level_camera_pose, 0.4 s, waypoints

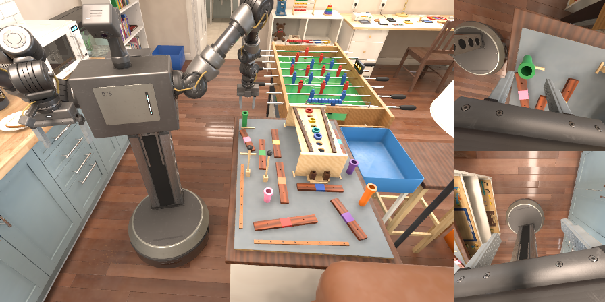R -488 485 582, 0 100 0, -99 0 -17, 110. L 108 715 1155, 0 100 0, 100 0 -6, 56. Base. Camera 866, 0 67 74, 100 0 0
R378621396500600500401500483110 L527679539500600500600500494056 B500500500

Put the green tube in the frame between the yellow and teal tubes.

R378621395 L525690539500600500600500494056
